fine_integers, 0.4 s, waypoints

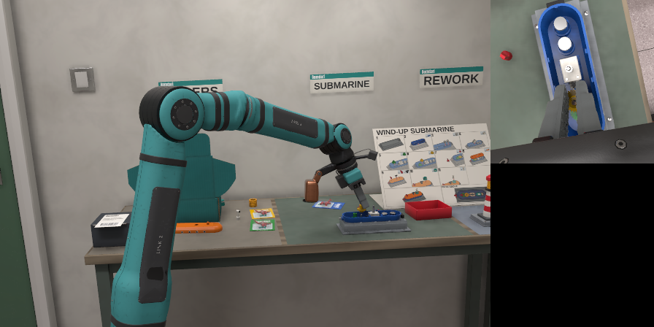R 273 -722 883, -12 -39 -91, -96 28 0, 10. Base. Camera -933 0 1310, 94 -27 -20, -29 -96 -5
27267,-72237,88263,16737,-22277,3489,1023,0,0,0

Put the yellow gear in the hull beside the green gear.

27267,-72237,87863,16748,-22288,3474,0,-2,5,1
